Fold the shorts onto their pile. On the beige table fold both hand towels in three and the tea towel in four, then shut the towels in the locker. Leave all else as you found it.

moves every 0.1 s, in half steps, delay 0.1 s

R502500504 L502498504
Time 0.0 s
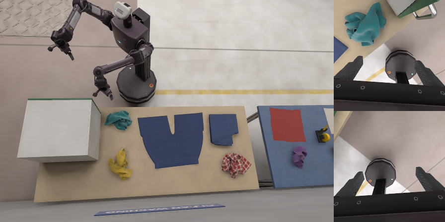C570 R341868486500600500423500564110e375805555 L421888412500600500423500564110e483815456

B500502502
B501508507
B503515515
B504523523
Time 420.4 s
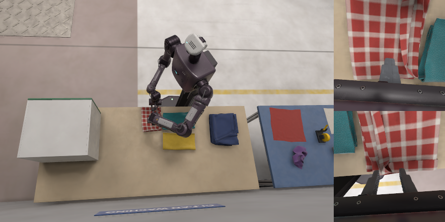C570 R520952413500600492400500495041e539887498 L517952376500599512600500505000e568841332

R500520502 L500524500
R500518502 L500522500
R502516502 L500520502
R502514502 L500518502
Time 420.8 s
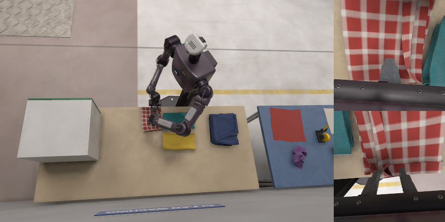C570 R520956413501600492400500495041e534887499 L517958376500599512600500505000e567844334

hold
R500500502 L502502502
hold
hold
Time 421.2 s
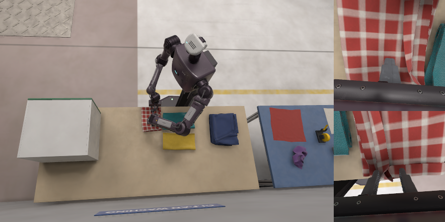C570 R520958413501600492400500495041e533886500 L517961376499599512600500505000e566845335

R502500502
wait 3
R502498502500500500490
R504498502500500500480
R506498501
R506500501500500502469
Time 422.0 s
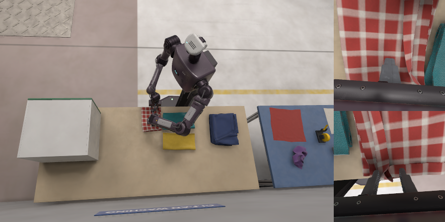C570 R520958413501600492400500495041e533886500 L517961376499599512600500505000e566845335

R504500502
R504498502500500500471
hold
R504500502
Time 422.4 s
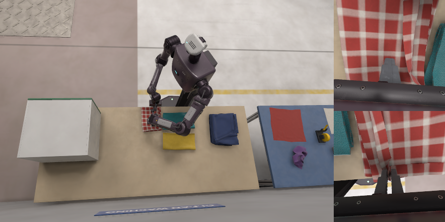C570 R521958413500600492400500495003e533886500 L517961376499599512600500505000e566845335

R504500502
hold
hold
R504496504497502506500 L508498501498500502500
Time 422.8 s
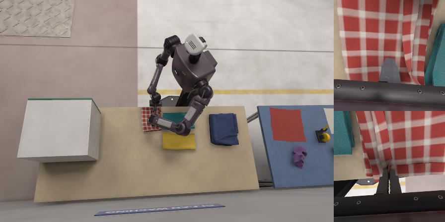C570 R521958413501600492400500495003e533886500 L517961376499599512600500505000e566845335

R509492505495504511500 L516500502499500506500
R511492507495506513500 L520500504501500508500
R513494507497506512500 L520498504501500508500
R511494507497504512500 L518498502499500508500
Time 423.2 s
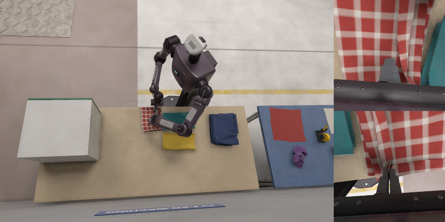C570 R523957414493599489400492498003e529885504 L520961376495599512600504505000e570845333

R511494507495504513500 L518500500499500506500
R509496507495504513500 L516500500501500506500
R511498507495506513500 L518500502501500508500
R511496505495506513500 L518500502499500508500
